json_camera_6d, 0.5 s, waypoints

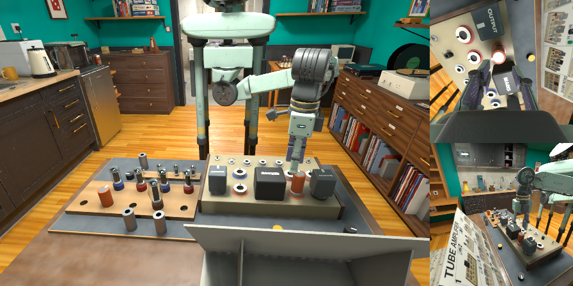R 211 49 602, 2 88 47, -34 45 -82, 44. Base. Camera 514, -2 -88 -48
{"arm": {"position": [0.211, 0.049, 0.602], "rotation": [0.939, 0.147, -0.312, -0.344, 0.452, -0.823], "gripper": 0.044}, "base": [0.000, 0.000, 0.000]}

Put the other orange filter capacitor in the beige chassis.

{"arm": {"position": [0.018, 0.040, 0.601], "rotation": [0.943, 0.145, -0.300, -0.332, 0.459, -0.824], "gripper": 0.044}, "base": [0.000, 0.000, 0.000]}
